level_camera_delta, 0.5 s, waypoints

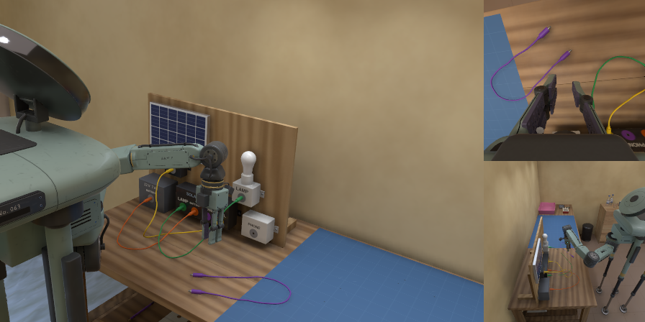R -52 690 1185, 0 99 -12, -75 8 66, 28. Base. Camera 809, 2 36 93, 100 -6 0

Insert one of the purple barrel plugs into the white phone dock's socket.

R486549462509591503500 B500500500
